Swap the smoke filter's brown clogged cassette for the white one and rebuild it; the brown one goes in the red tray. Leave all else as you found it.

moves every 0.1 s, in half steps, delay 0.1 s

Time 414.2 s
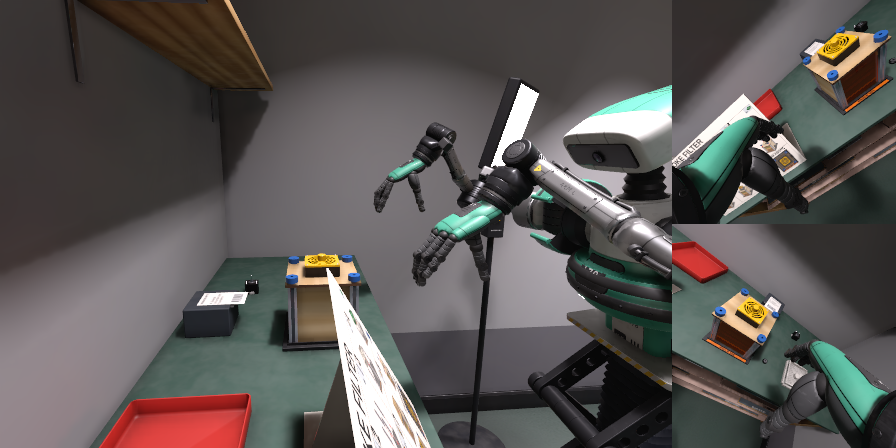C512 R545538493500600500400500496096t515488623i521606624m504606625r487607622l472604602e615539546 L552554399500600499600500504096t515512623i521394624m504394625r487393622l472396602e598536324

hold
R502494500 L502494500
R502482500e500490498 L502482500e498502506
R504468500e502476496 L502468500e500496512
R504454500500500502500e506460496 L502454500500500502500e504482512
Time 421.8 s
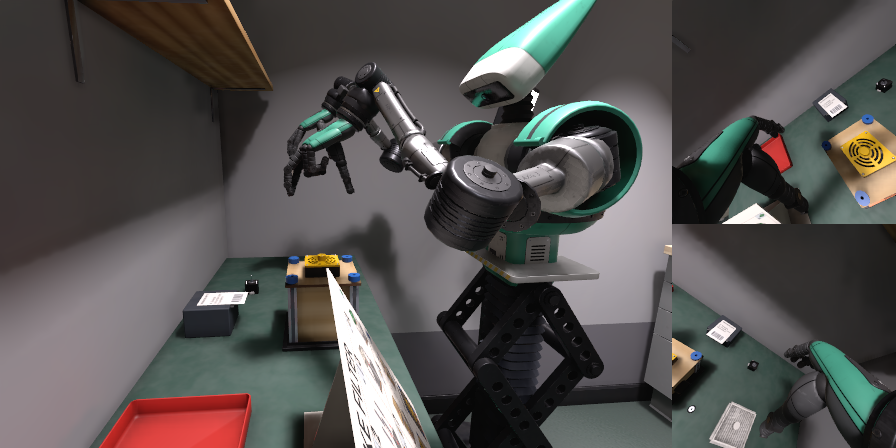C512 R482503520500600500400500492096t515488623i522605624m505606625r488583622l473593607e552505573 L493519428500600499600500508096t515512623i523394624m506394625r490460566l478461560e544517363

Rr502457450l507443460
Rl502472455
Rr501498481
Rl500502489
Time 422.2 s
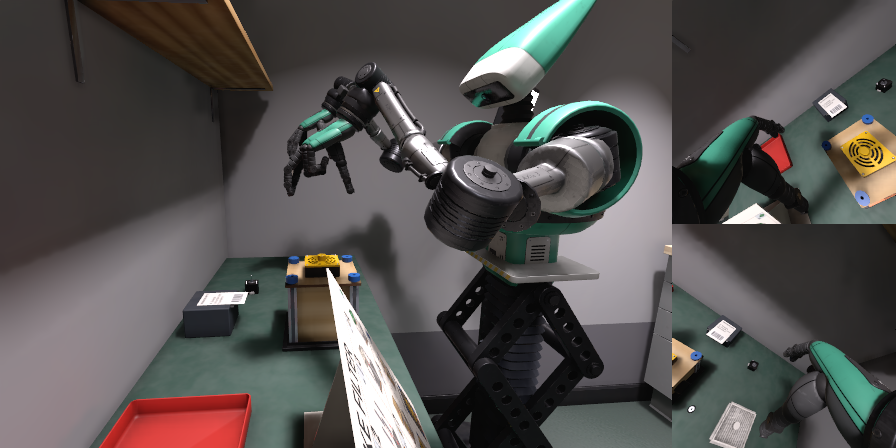C512 R482503520500600500400500492096t515488623i523606624m506606625r490540571l478539564e552505573 L493519428500600499600500508096t515512623i523394624m506394625r490460566l478461560e544517363

Rr500500495
R500500498498500500500
R501502492494500497500
R503506484490500495500
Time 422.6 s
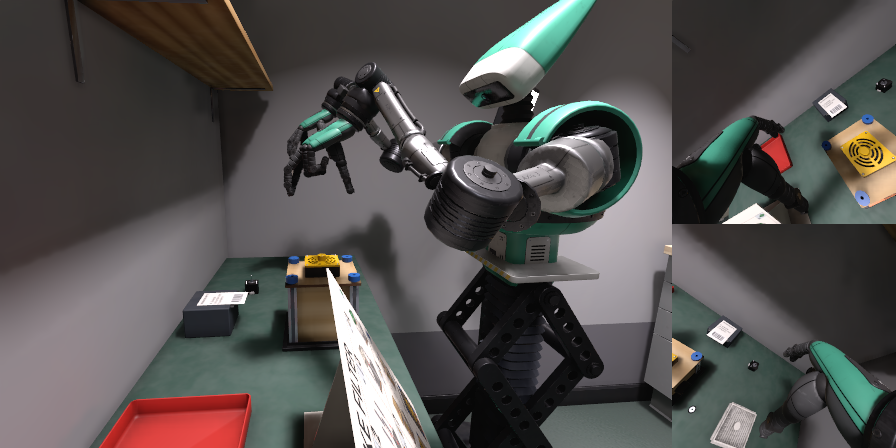C512 R482504519501600497400501492096t515488623i523606624m506606625r490540566l478539560e552506573 L493519428500600499600500508096t515512623i523394624m506394625r490460566l478461560e544517363

R504510476485500493500
R507512468477500490500
R508514458471500487500e506504504
R512514451465502485500
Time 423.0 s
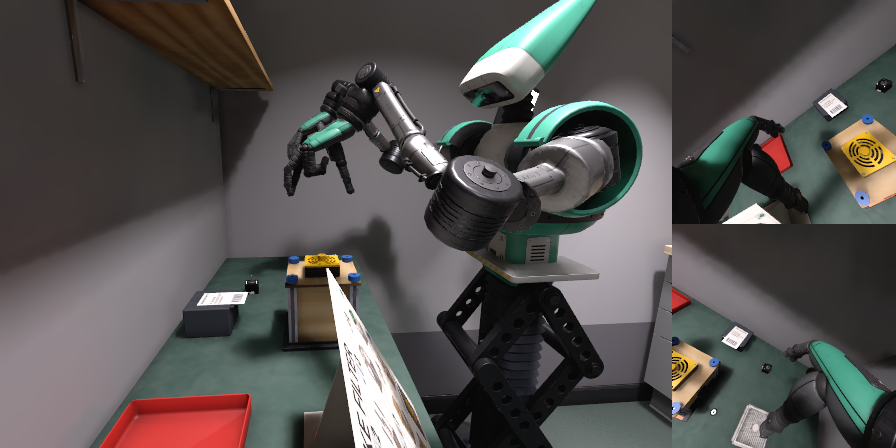C512 R483506513508598483401506491096t515488623i523606624m506606625r490540566l478539560e552507573 L493519428500600499600500508096t515512623i523394624m506394625r490460566l478461560e544517363

R515512445458504478500
R519510439452504474500e504512502
R522504436446506469500e508512505
R524496434441510463500e506514503
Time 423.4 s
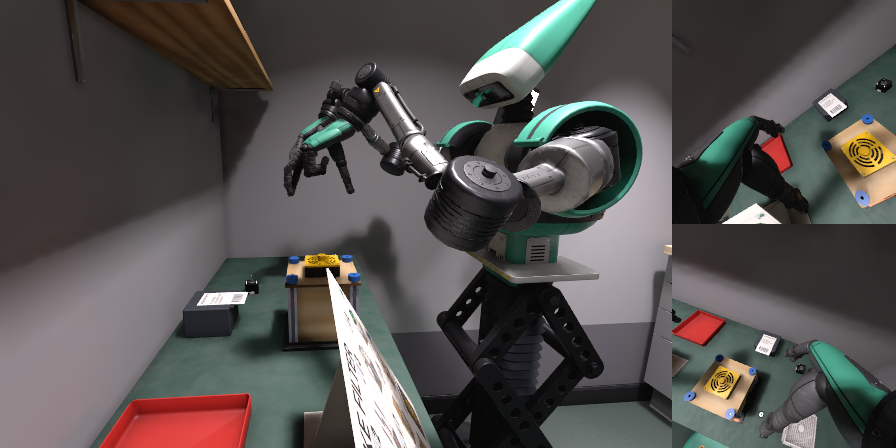C512 R487508499523585452403521490096t515488623i523606624m506606625r490540566l478539560e553509574 L493519428500600499600500508096t515512623i523394624m506394625r490460566l478461560e544517363

R524484434438514455500e502518500
R524476436434516446500e506516503
R519464439431518438500e506516503
R512452451428520430500e508516503
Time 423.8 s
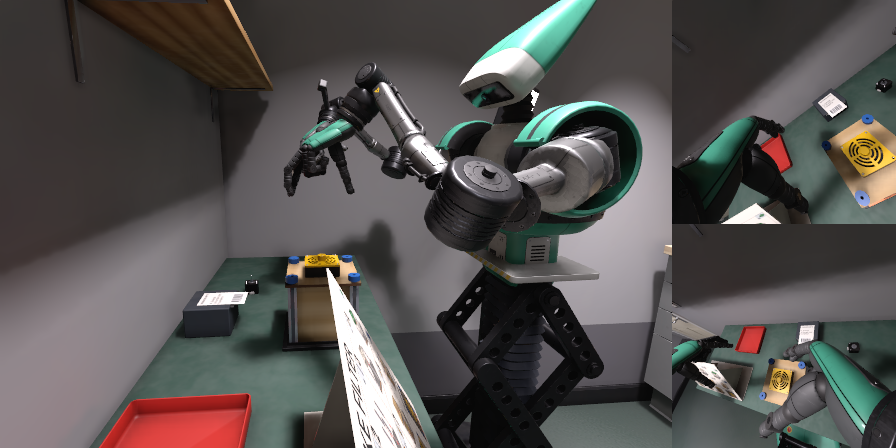C512 R493501484540541418415549484096t515488623i523606624m506606625r490540566l478539560e553512574 L493519428500600499600500508096t515512623i523394624m506394625r490460566l478461560e544517363

R501444462426522421500e508520503
R488438477425522413500e512520505
R472438494424522403500e510522503
R455438508425520395500e512524503
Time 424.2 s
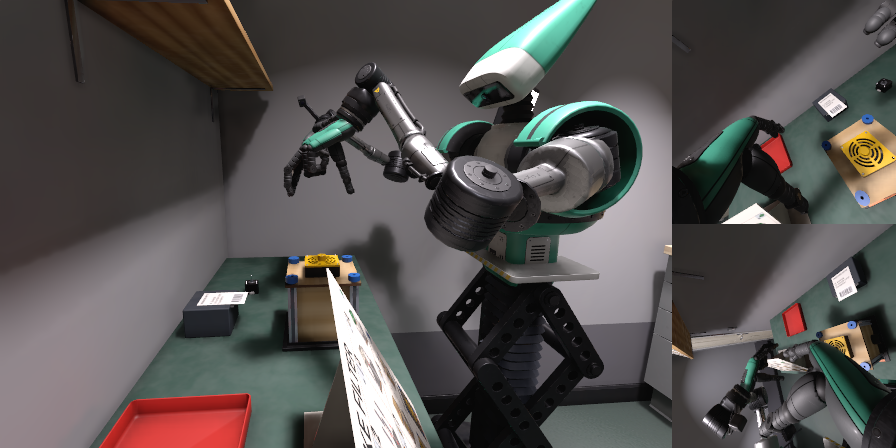C512 R491486478529470409451577459096t515488623i523606624m506606625r490540566l478539560e555516574 L493519428500600499600500508096t515512623i523394624m506394625r490460566l478461560e544517363

R442444519423518391500e508522501
R432454522421516387500e508520501
R426468522422512383500e504518498
R424486516422506379500e500518496
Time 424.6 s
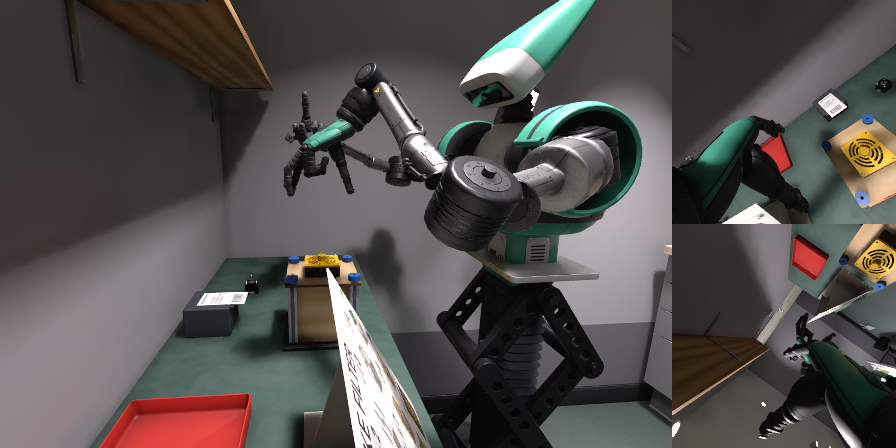C512 R475473483473424440506561421096t515488623i523606624m506606625r490540566l478539560e556520574 L493519428500600499600500508096t515512623i523394624m506394625r490460566l478461560e544517363

R427514506424502375500e499520494
R432548496427500369500e497520492
R443580485431498366500e497516492
R460610475438496362500
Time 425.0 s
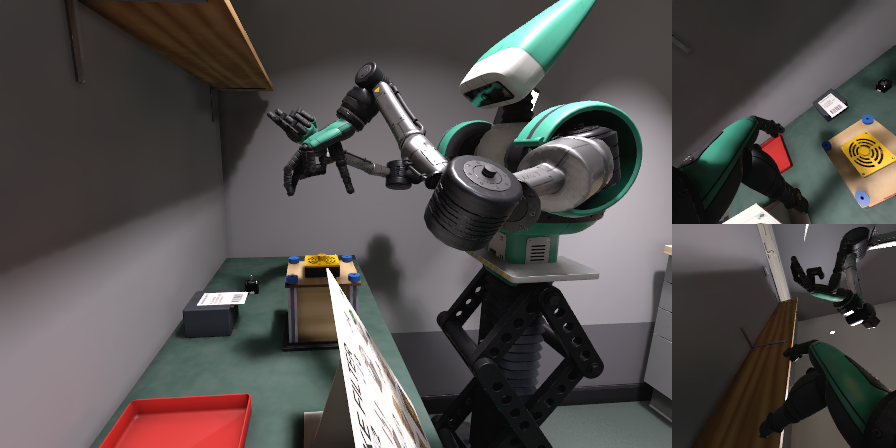C512 R458483484413459474533491406096t515488623i523606624m506606625r490540566l478539560e555523573 L493519428500600499600500508096t515512623i523394624m506394625r490460566l478461560e544517363

R483630466445498365500
R501638464459502372500e493516489
R514630473478506386500e491512489
R523614488498508405500e489504491
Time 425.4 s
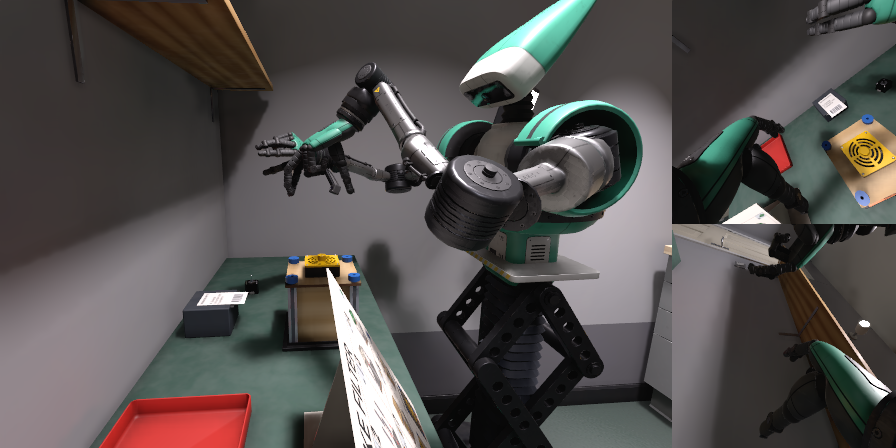C512 R456513478411538476499445416096t515488623i523606624m506606625r490540566l478539560e554526570 L493519428500600499600500508096t515512623i523394624m506394625r490460566l478461560e545517363

R530594501514506425500e489498493
R535576509525498440500e487498491
R545560510531490448500e485498489
R557550509530482452500e485498489
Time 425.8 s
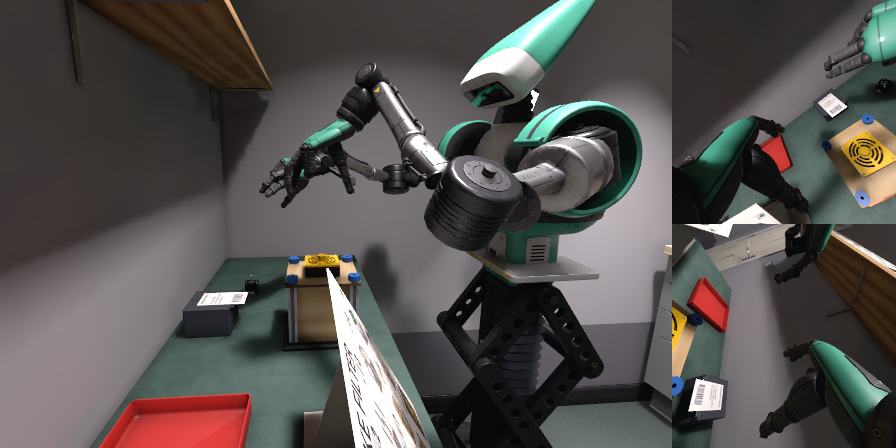C512 R464532479438577485477464409096t515488623i523606624m506606625r490540566l478539560e551526569 L493519428500600499600500508096t515512623i523394624m506394625r490460566l478461560e544517363

R567540510528476454500e487496491
R573530510526470458500e487496491
R575520510523466462500e485494489
R575512512521464466500e487498489
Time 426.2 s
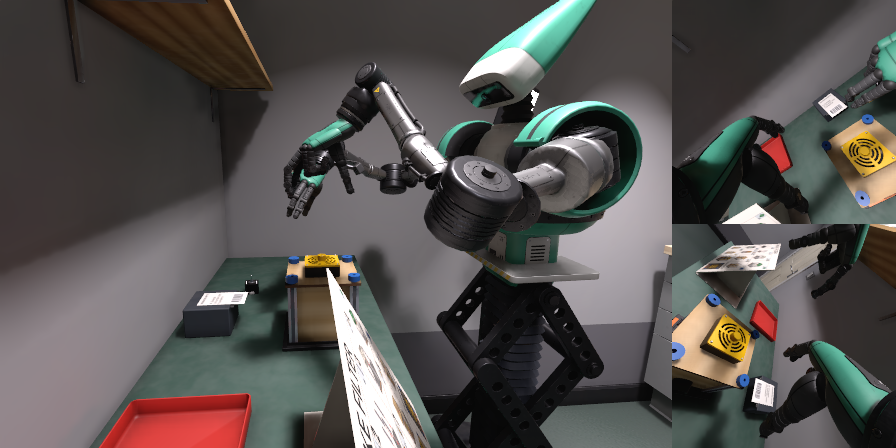C512 R480540481466594492490488401096t515488623i523606624m506606625r490540566l478539560e549526567 L493519428500600499600500508096t515512623i523394624m506394625r490460566l478461560e544517363

R573502514517464469500e489498489
R567498516515466471500
R561492515512466475500
R555490517510468479500
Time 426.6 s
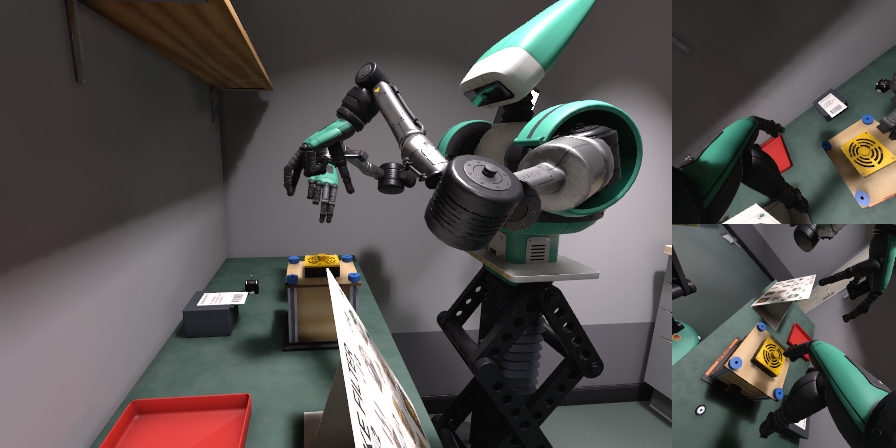C512 R495540484487599496514498401096t515488623i523606624m506606625r490540566l478539560e547525566 L493519428500600499600500508096t515512623i523394624m506394625r490460566l478461560e545517363

R545490516508472483500
R537490515505476486500
R529490513503480488500
R523492510503484492500
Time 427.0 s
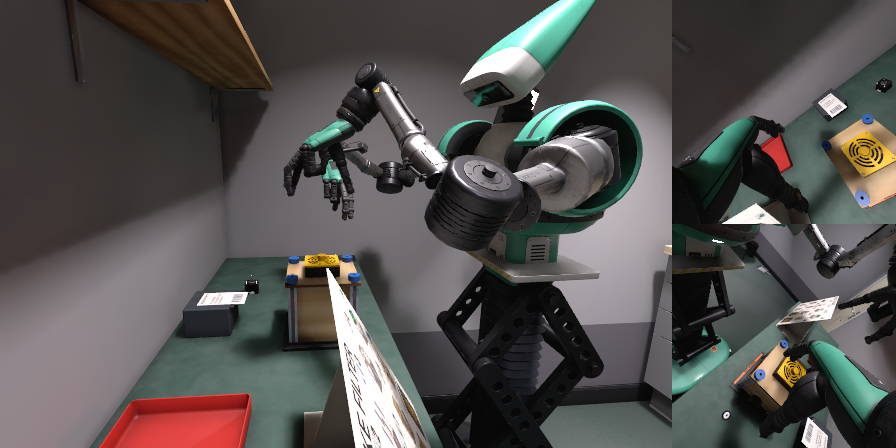C512 R504538487497600499532500405096t515488623i523606624m506606625r490540566l478539560e546524565 L493519428500600499600500508096t515512623i523394624m506394625r490460566l478461560e545517363

R515494507503490494500
R508496505502494496500
hold
hold
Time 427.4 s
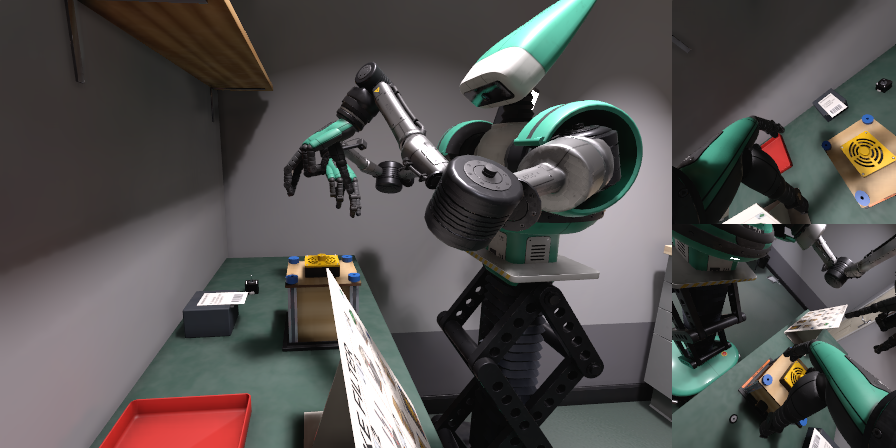C512 R506538489500600500537500407096t515488623i523606624m506606625r490540566l478539560e546524565 L493519428500600499600500508096t515512623i523394624m506394625r490460566l478461560e545517363

R500506496500498500500t500501500i500497501m500499500 L496512504500508500500t500499500i500503501m500501500e505496492
R501510492500494500500t500506501i500490501m500493500 L489526507500516500500t500494501i500510501m500507500e512496481
R501518486500488500500t500512501i500486501m500488500 L481542510500526500500t500488501i500514501m500512500e516508479
R501522484500484500500t500515501i501488500m500488500 L477552512502532500500t500486501i501512500m500512500
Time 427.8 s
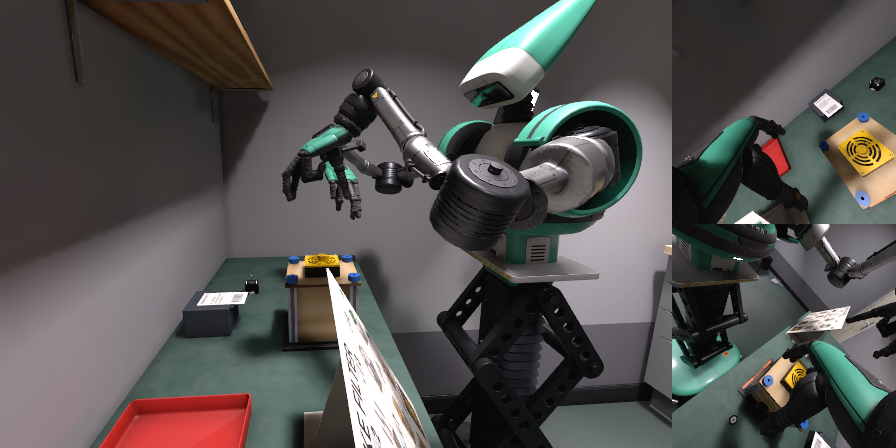C512 R507540487500600500541500409088t515494624i523595626m506599625r490540566l478539560e544525563 L491524429500600499600500497088t515506624i523405626m506401625r490460566l478461560e546517361

R502530480500480500500t500512500i501489500m500488500 L475560514502536500500t500488500i501511500m500512500
R504534478500478500500t500511500i500489500m500488500 L475564516502538500500t500489500i500511500m500512500
R504536476498478500500t500513500i500489500m500488500 L473564516502538502500t500487500i500511500m500512500e514540497
R502536478498478500500t500513500i500489500m500488500 L475564516502538502500t500487500i500511500m500512500e512538501
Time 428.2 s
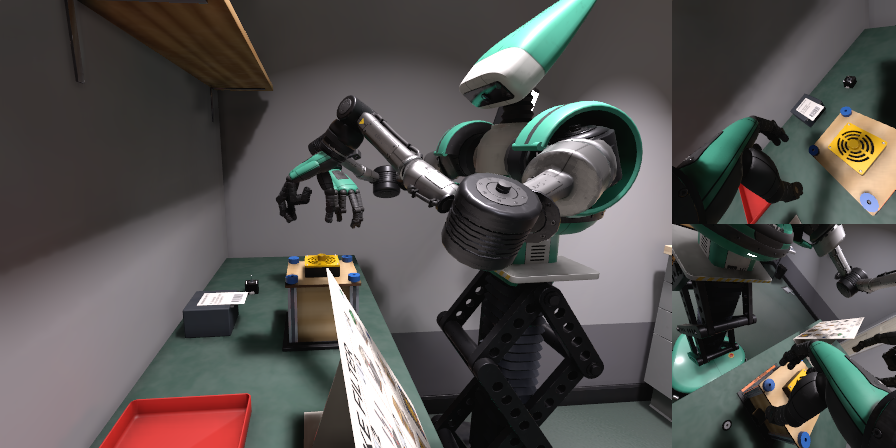C512 R507547483500600500555500416057t515510624i524581626m506584625r490540566l478539560e542529559 L486537432500600500596500471058t515490624i524419626m506416625r490460566l478461560e549524359

R502534478500478500500t500511500i500488500m500488500 L475564516502538500500t500489500i500512500m500512500
R502532478500478500500t500509500i500487500m500488500 L475562516500540500500t500490500i500513500m500512500
R502532478500480500500t500509500i500487500m500488500 L473562516500538502500t500491500i500513500m500512500
R504528480500482500500t500510500m500488500 L475560516502536502500t500490500m500512500
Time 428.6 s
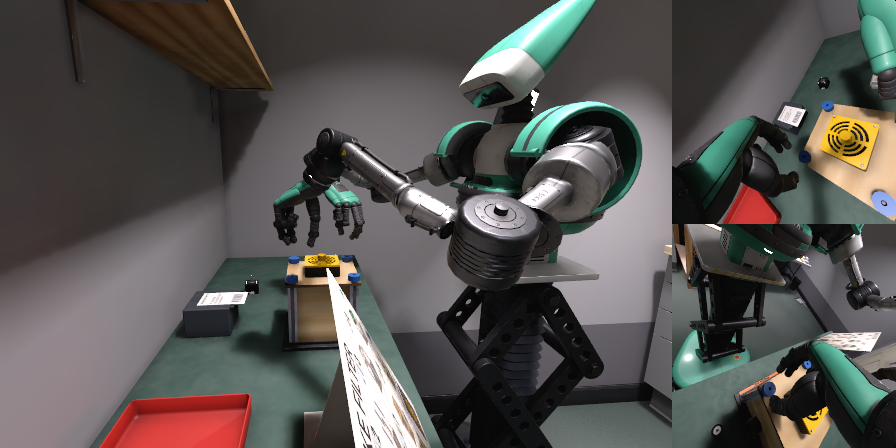C512 R507554478500600500567500426029t515523625i524565626m506569626r490540566l478539560e539532553 L480550435500600499584499446029t515477625i524435626m506432625r490460566l478461560e550530361

R503520486500486500500t500511500i500493500m500492500 L481550512502530500500t500490500i500507500m500507500
R501512492500490500500t500507500m500494500 L487534509502522500500t500491500m500506500
R500506496t500504500 L494516505t500496500
Rt500502499i499498499m500498499l501500499 Lt500499499i500502499m500502499
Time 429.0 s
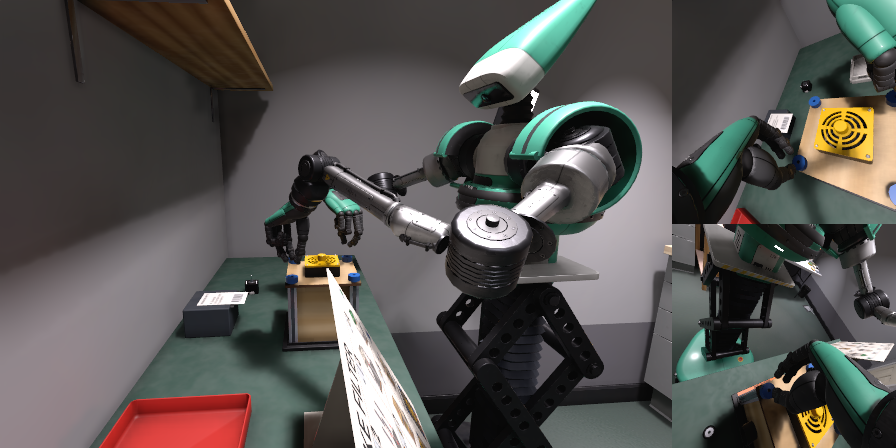C512 R507557476500600500573500431011t515533625i524559626m506559626r490540566l478539560e538533550 L477558438500600500574500433011t515466625i524441626m506441626r490460566l478461560e550532363

R502500500t500507497i499496498m500496498r500500498l501500498 L500500500t500498500i500500499m500501500
Rt500502500i500500499m500499500r501500500l501500500
Ri501502501r500500501 Li500499500
Rr500500501l500500501
Rm500501500
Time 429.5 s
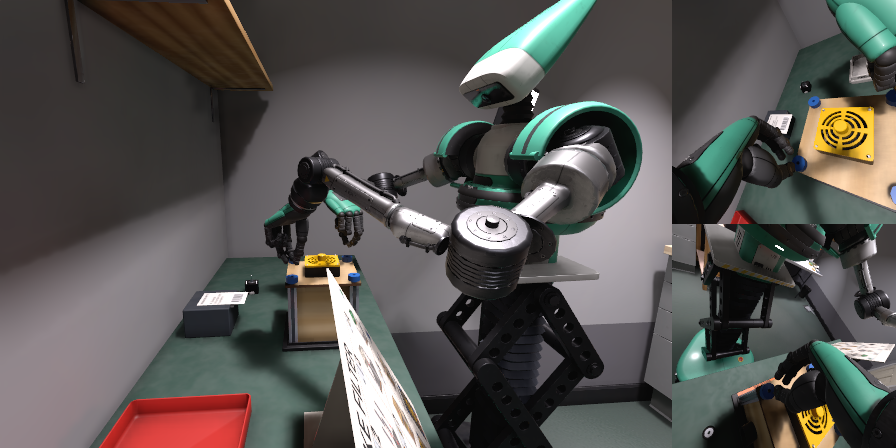C512 R508557476500600500572500431008t515536624i524559626m506558625r490540566l479539560e538533550 L477558438500600500574500433008t515464625i524441625m506441626r490460566l478461560e550533363

hold
R500502500 L500502500
R500512500 L500510502
R498522500 L500522502
R496528500 L498528502
R496528500 L498528502
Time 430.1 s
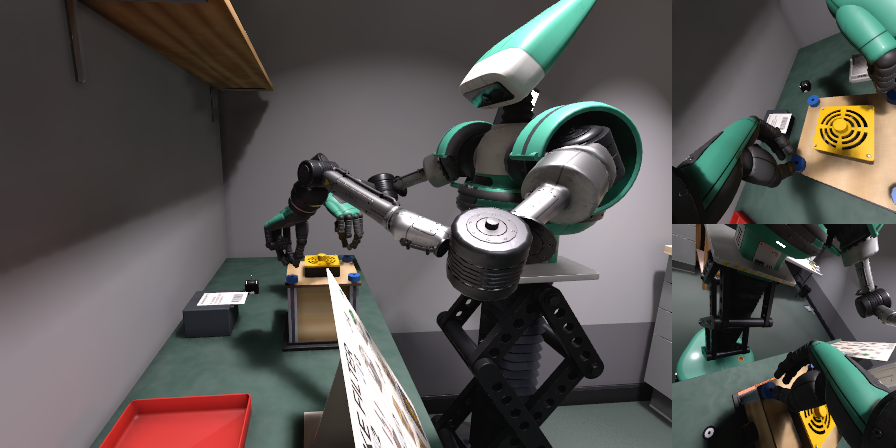C512 R507561476500600500572500431008t515535624i524559626m506558625r490540566l479539560e538534550 L477561438500600500574500433008t515464625i524441625m506441626r490460566l478461560e551534363

R498526500500500502500 L498524502
R500522500 L500522500498502502500
R502518500 L502518500
R502522500 L502516500500500500500
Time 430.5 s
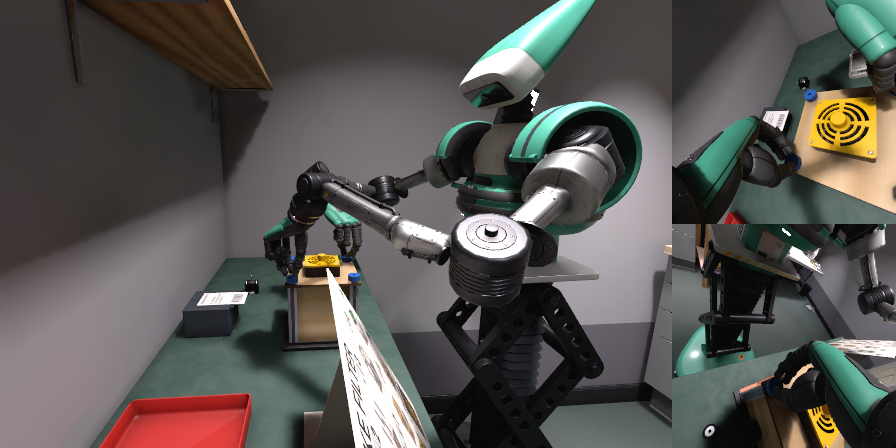C512 R506565476499600500572501431008t515536624i524559626m506558625r490540566l479539560e539536550 L476566438499600500574500432008t515465625i524441625m506442625r490460566l478461560e551536363

L502516500
L500516500
R500522500 Lm501500501
hold
L502514498t500499499
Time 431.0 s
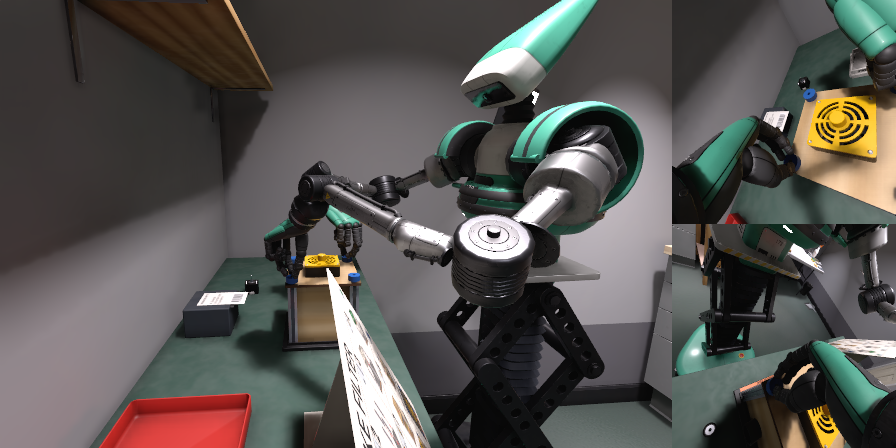C512 R507565476498600500572502431008t515535624i524559626m506558625r490540566l479539560e539536550 L476566438498600500574501433009t515465625i524441625m506442625r490460566l478461560e552536363

R500520500 L502500500
R500518500498494496500 L502488500498508496500
R500518500498454496500m501500501e480488474 L500486500498546498500m500500501
R500518500498412496500t500499501e454454454 L498492500500588500500
R500518498500388496500e444430445 L496498498502610500500
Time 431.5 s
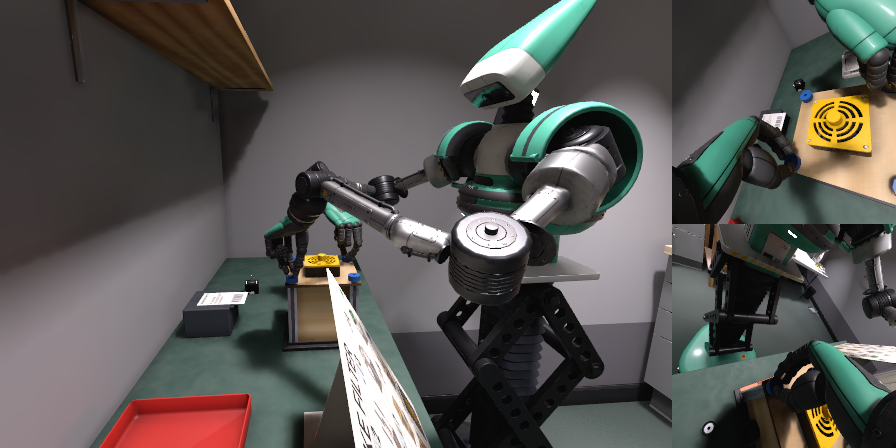C512 R507565476498600500585501448007t517536624i524559626m506557625r490540566l479539560e534531546 L477564438500600499558499418008t515464624i524441625m507441626r490460566l478461560e549533365

R498516498500384496500t497498501e447418441 L496500498502616498500m500500499
R498516500501384494500t494497501e455412440 L496498500502616500500
R498512500501392494500t492495501m500503501e467414443 L500500502502608500500
R498500502500430496500t491494501e483430466 L500514502500570500500
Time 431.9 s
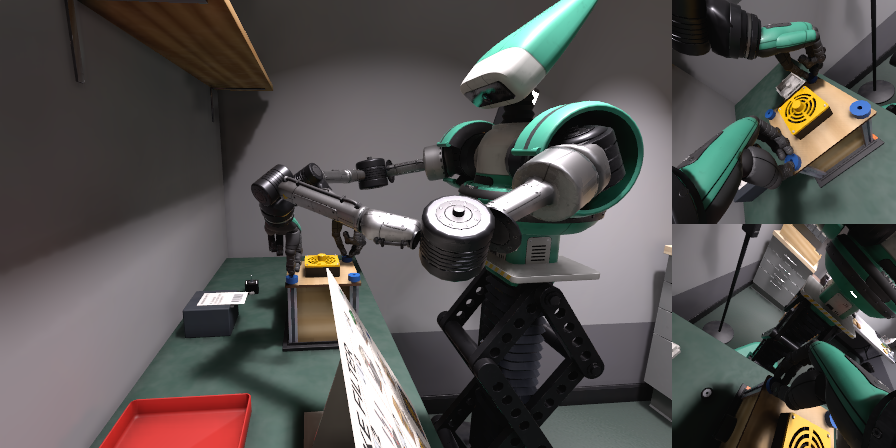C512 R507565476499600500596501526004t520539624i524559626m507557625r490540566l479539560e525513534 L476565438499600500479500402008t515464624i524441625m507441625r490460566l478461560e539528380

R500486500500480498500t491493501m499502501 L500524502498520498500
R500486498500540500500t493494501 L498522498498458498500
R500492498500586500500t501499500e514502545 L500518498498412498500
R500500502500610500500t504502500m500499500e524504568 L500518498500388498500t501495499i499502499m499503499r500500499l501500498
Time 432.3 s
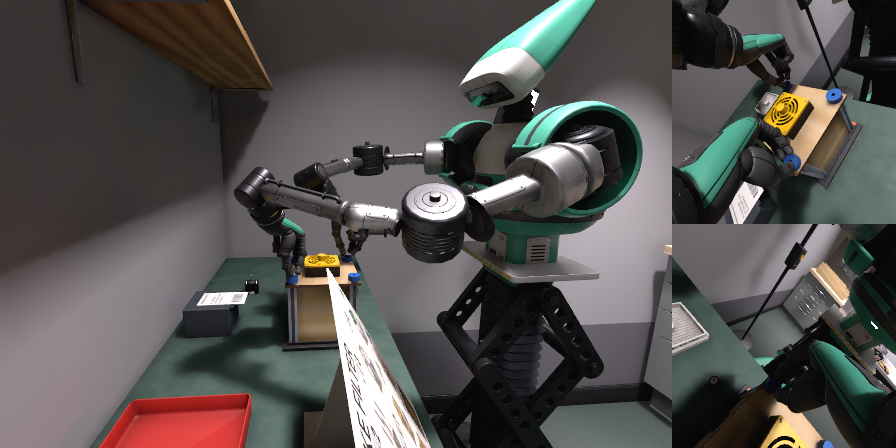C512 R507563476499600500596501526011t511533625i524559626m506559626r490540566l479539560e525508537 L476566438499600500479500402008t514464624i524441625m507441624r490460566l478461560e542530376

R498500502500616500500 L500516498500382498500r500500497
R498500502500614500500e543504586 L500516496500384498500t502493498i499503499l501500497
R500500500500612502500 L500514498500388498500t502492498m500502500r500500497
R500500500500612502500 L500516498500386498500t502491497r500500497l500500498
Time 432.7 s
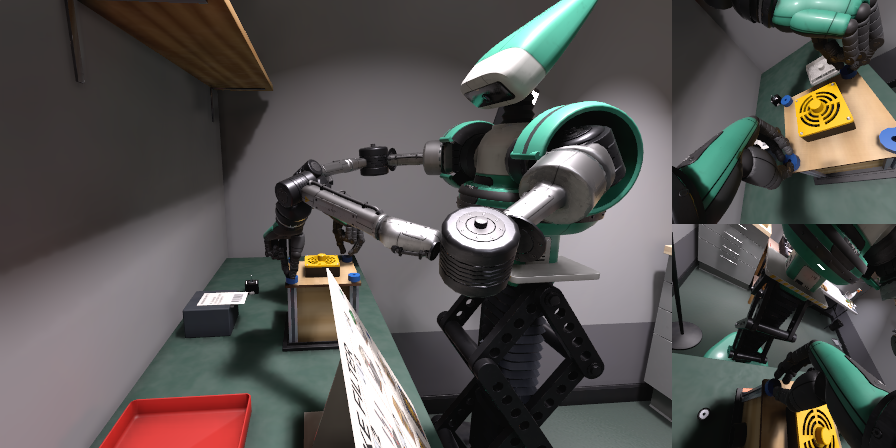C512 R507563476500600501585501448009t515535625i524559626m506558626r490540566l479539560e533509554 L476566438499600499557500418007t514464624i523442625m506444623r490460563l479461557e551534363

R498502500500614502500e563488584 L500516498500384498500t502490497i499504499m500503500r500500497l500500498
R498500500500616502500 L502516498500384498500t502489497i499505499r500500497l500500498
R498500500500616502500 L502516500500384498500t502488496m500504499l500499498
R498498498498608502500 L502516500498392498500t503487495i499506498r500499498l500499498
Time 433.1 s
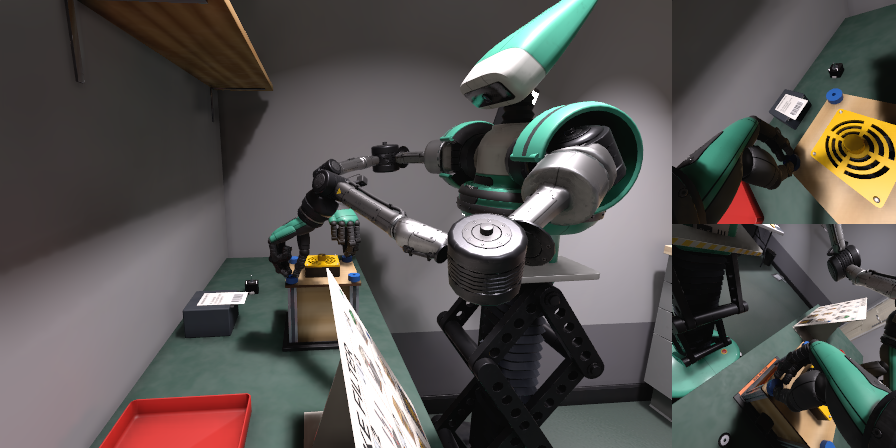C512 R507563476500600502520502402008t515535625i524559626m506558626r490540566l479539560e546507569 L476566438500600500599500485006t514464624i523442625m506444624r490460560l479460555e549537369

R500498498498596502500 L502516500498402498500t503488496i499505498r500499498l500499498
R498502498500578504500e525488518 L502510500500420498500t502490497i499504499m500503500l500499498
R498518498500544502500 L502496500500454498500r499499498l500499498
R498526498500500502500 L502486500500498498500t502489496m500503499
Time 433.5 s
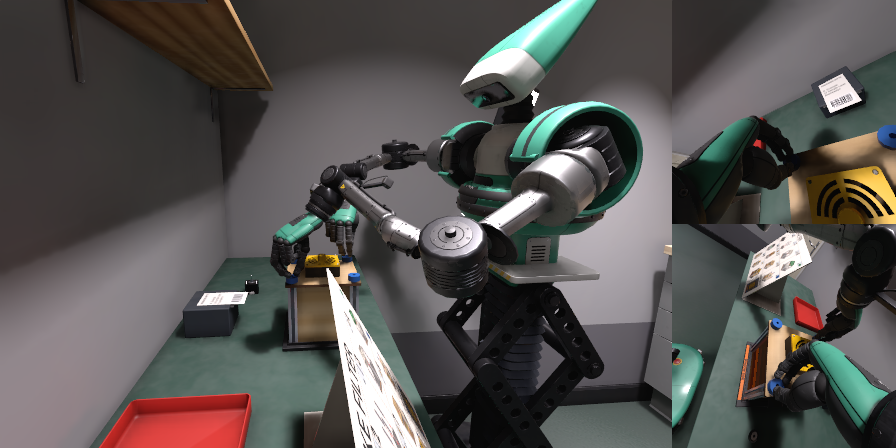C512 R507564476500600501459501409008t515535625i524559626m506558626r490540566l479539560e552505573 L476566438500600500589500546006t514464624i523442625m506443624r491459558l478459552e544539381

R502522500500456500500 L500486500500542500500t502492497i499504498
R504518504500428498500 L498492498500570500500t500507503i501498501m500496502r500500504l501501503
R502518502500408496500t500502499m501503502 L498500498500590500500r500501509l501502508
R502518502500392496500m501504502e448516453 L498500500502604500500
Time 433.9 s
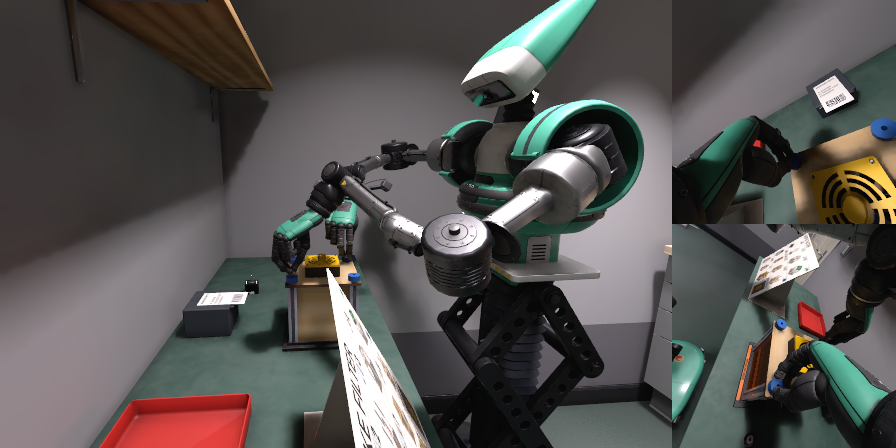C512 R507565476498600500491500400008t516534625i524559626m506556624r490540566l479539560e548507570 L477564438500600499599500515002t515460623i523443625m506444624r490459559l479459553e548537372

R502516502498384496500m501504503e437514438 L498500500502612500500r500501505
R500516502498382496500t499503499m501505503 L496498500504616500500t500501500
R500514502498382496500t498503500m501505504e435508416 L496496500504616500500
R498514502500382496500i499499499e440502409 L496494500504614500500
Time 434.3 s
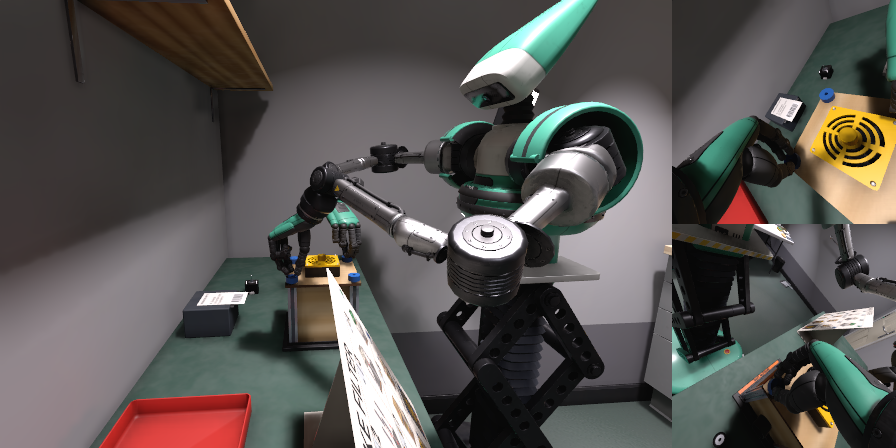C512 R507565476498600500565501424009t516534624i524559626m507556623r490540566l479539560e535508556 L477565438501600498579499438008t515464625i524442626m506442625r490460566l479461559e551535364

R498514500500382496500m500506504e446500405 L496498500504614500500
R498514500500382496500t497503499m500506504e454502406 L496500500502616500500
R498514498500382496500e465498415 L498498500502616500500
R498514498500382498500m500506504e472486423 L498498502502616500500
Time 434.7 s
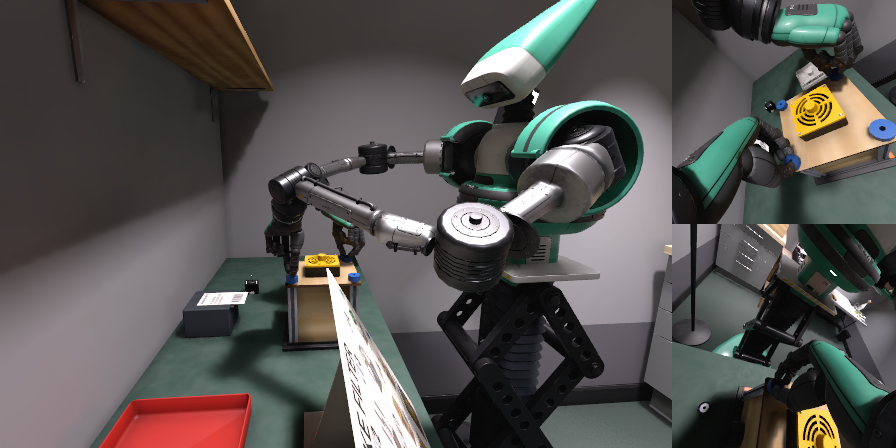C512 R507565476499600499600501497007t517535625i523558625m506557624r490540566l479539560e526507539 L476564438499600499508499400008t515465625i524442626m506442625r490460566l479461559e543530373

R500504498500412498500t496503499m500507504e482482446 L500510502502586500500
R500488498502456498500t496502499i500499500 L500524502500542498500
R500484498502516498500m500507504 L498524498498482498500
R502490498500570500500t500499500m500501501 L500518498498428500500
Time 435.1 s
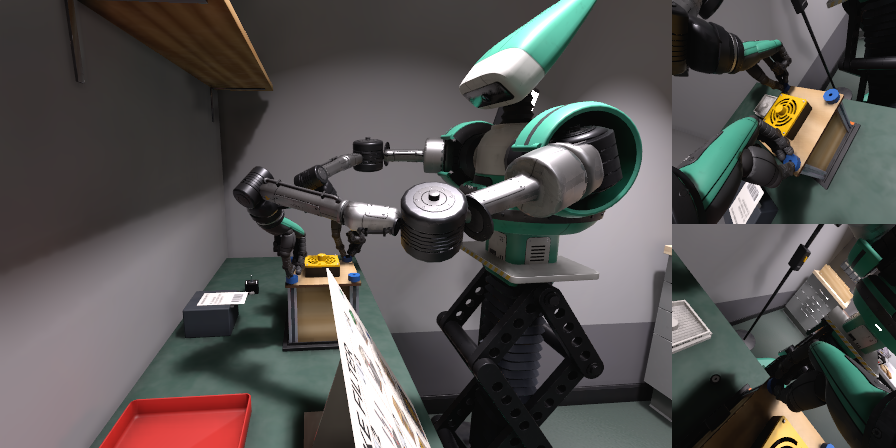C512 R507564476500600500590500544008t513537624i523558625m506563628r490540566l479539560e524504533 L476566438500600501461501408008t515466625i524442626m506443624r490460566l479461559e538527382

R502498500500604500500t502498501m500496498e521506562 L498516496498394500500
R500500500500614500500m500495497 L498516496498384498500m500498502
R498500500500614500500e535500579 L498516496500384498500
R498502500500612502500 L500516496500386498500t500499500
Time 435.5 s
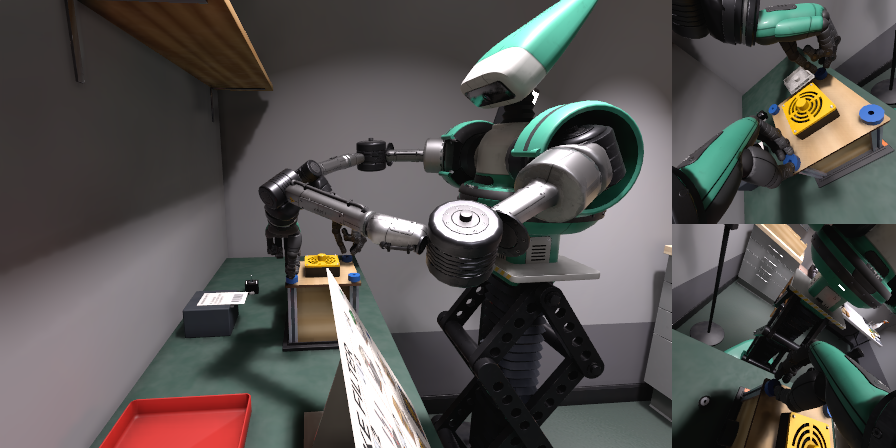C512 R507563476500600500596500473008t515536624i523558625m506559626r490540566l479539560e530505547 L476566438499600499531500405008t515465625i524442626m506443624r490460566l479461559e549533366

R498500498500610502500 L500516496500388498500
R500500498498610502500e561492585 L500516498500388498500i500500499m500497502
R500498498498610502500 L502518498500386498500t501499499
R498500500500612502500 L502518498500384498500
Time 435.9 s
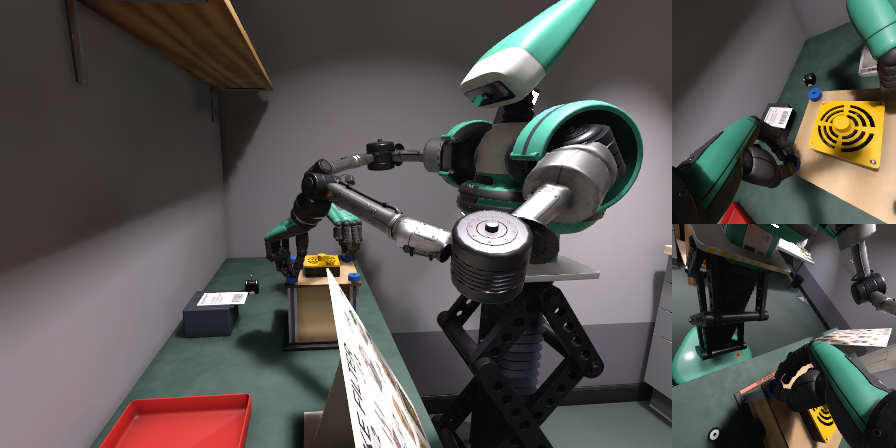C512 R507563476499600501548501412008t515536624i523558625m506559625r490540566l479539560e541504564 L476566438499600500590500456008t514465625i524442625m506442624r490460566l479461559e550536365

R498498500500608502500e556478551 L502516498500390498500m501497503
R498498500500598502500 L502516498500402498500i500500501
R498498498500588504500 L502516500500412498500
R500510496498562504500 L502506500500436498500t500498500
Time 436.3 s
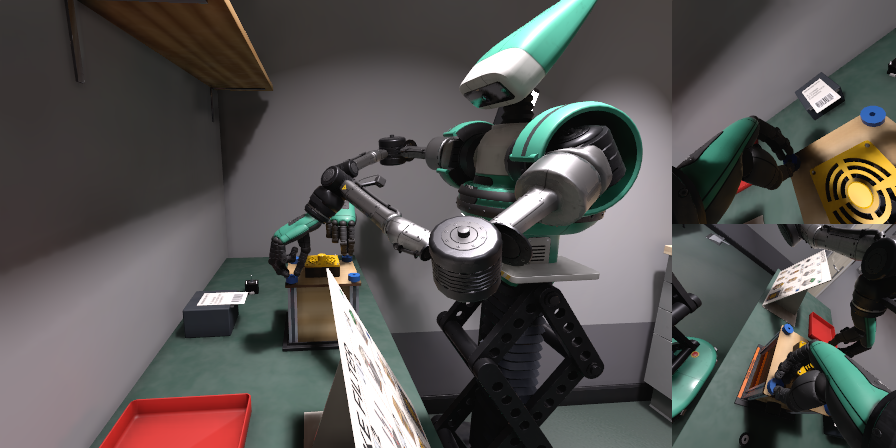C512 R507563476500600501476501403008t515535624i523558625m506559625r490540566l479539560e550500572 L476566438499600500596501528009t515465624i524441625m507442624r490460566l479461559e545539377

R500522496498528502500 L502492500500468498500m500497504
R500524498500486500500 L500488500500510498500t500499500
R500520502502448498500 L498490500500550500500t500501501
R502518502502424498500 L498496498500574500500m500502498e523490438
